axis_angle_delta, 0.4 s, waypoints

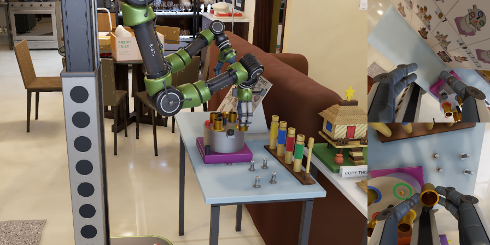R 488 -28 942, 1 -8 -100, 6 -99 8, 27, tips 0 -23 145, 12 21 146, -12 21 147. L 490 359 1010, 0 1 -100, 70 -72 -1, 45, tips 0 32 146, 12 -30 147, -12 -31 147. Base. Camera 103 -1559 1501, 9 94 -34, 100 -9 1

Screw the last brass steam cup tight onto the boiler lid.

right position: -0.7 6.6 0.6; rotation: 0.14 0.05 0.99 14.1; gripper: 1.2; thumb: 0.0 1.4 -0.4; index: 0.0 -1.2 -0.4; middle: 0.0 -1.2 -0.4
left position: 0.0 0.0 0.0; gripper: 4.5; thumb: 0.0 0.0 0.0; index: 0.0 0.0 0.0; middle: 0.0 -0.1 0.0
base: 0.0 0.0 0.0
